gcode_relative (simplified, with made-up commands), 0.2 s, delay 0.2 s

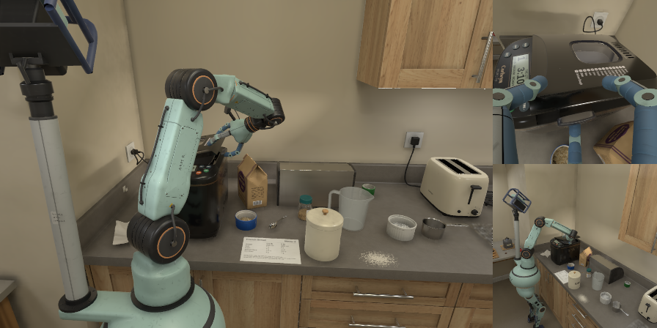R 448 -85 349, 28 79 -54, 83 -48 -28, 82, tips 0 -49 147, 42 24 147, -43 25 146. Base. Camera -643 -277 699, 93 7 -37, 8 -100 -1

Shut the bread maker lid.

G91 G1 X-0.4 Y-2.4 Z-11.8 A1.7 B0.2 C0.6 S79.4
M100 (middle) 1.3 -0.4 0.6
